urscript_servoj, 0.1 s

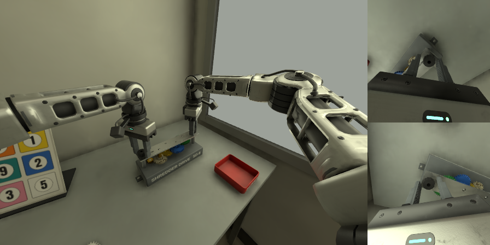R joints 110 42 -112 72 -74 87 162, 537 -291 119, 0 0 -100, -71 71 0, 40. L joints 103 -2 -98 62 -75 89 -166, 488 -54 120, 0 1 -100, 76 65 0, 40. Torso joints 311. Base. Camera 122 -40 413, 79 -39 -47, -44 -90 0
servoj([1.9169, 0.7263, -1.9484, 1.2615, -1.2855, 1.5208, 2.8334]) # right
rq_move(162) # right
servoj([1.7947, -0.0329, -1.7054, 1.0845, -1.3083, 1.5578, -2.8998]) # left
rq_move(161) # left
set_torso([0.311])
set_base([0.000, 0.000, 0.0000])

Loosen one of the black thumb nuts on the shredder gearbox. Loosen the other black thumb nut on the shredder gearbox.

servoj([1.9166, 0.7263, -1.9477, 1.2615, -1.2860, 1.5211, 2.8249]) # right
rq_move(255) # right
servoj([1.7952, -0.0306, -1.7064, 1.0853, -1.3076, 1.5574, -2.8840]) # left
rq_move(254) # left
